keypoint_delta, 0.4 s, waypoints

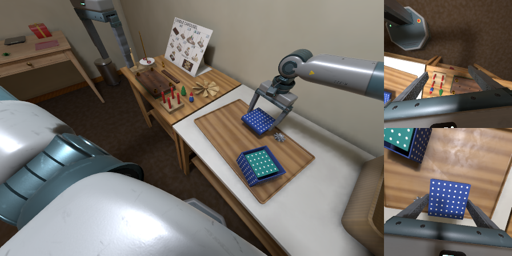R 324 453 406, 0 100 1, -53 0 85, 117. L -280 219 493, 0 100 0, -86 0 51, 128. Base. Camera 525, 0 79 61, 100 0 0

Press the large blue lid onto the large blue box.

R473448409485500501516498507 L500500500500500500500500500
